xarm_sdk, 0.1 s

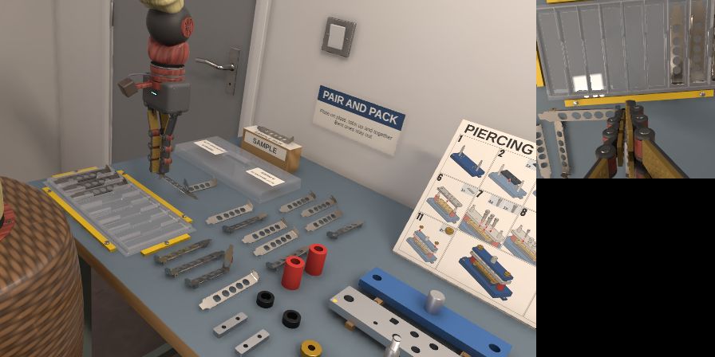R 450 108 85, 1 -1 -100, 2 100 -1, 0. Base. Camera -69 -593 485, 70 57 -42, 68 -72 16
arm.set_servo_cartesian([449.6, 108.2, 84.8, -179.5, 0.3, 178.6])
arm.set_gripper_position(1)
base.move(0.0, 0.0, 0.0)

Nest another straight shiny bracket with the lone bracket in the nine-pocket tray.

arm.set_servo_cartesian([439.8, 133.0, 84.1, -180.1, 0.1, 151.1])
arm.set_gripper_position(0)
base.move(0.0, 0.1, 0.0)
